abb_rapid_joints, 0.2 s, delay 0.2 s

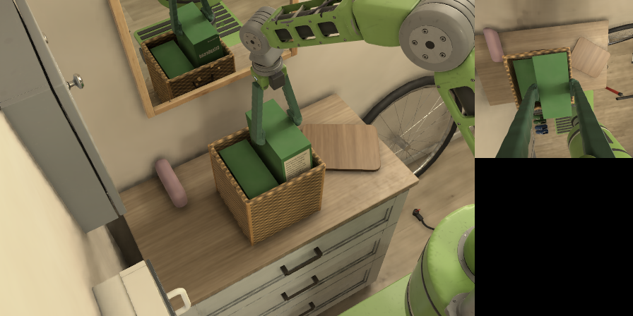R joints -24 33 87 -4 63 26, 621 226 324, -2 -8 -100, 1 -100 8, 89. Torso joints 112. Camera -107 649 1307, 56 -23 -80, -47 -88 -8
MoveAbsJ [-24.2,32.9,87.2,-4.0,63.1,25.8], vmax, fine, tool0;
g_MoveTo 88.5;
Set_torso [111.8];

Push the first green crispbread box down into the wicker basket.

MoveAbsJ [-25.5,38.2,89.6,-6.6,56.3,29.0], vmax, fine, tool0;
g_MoveTo 84.9;
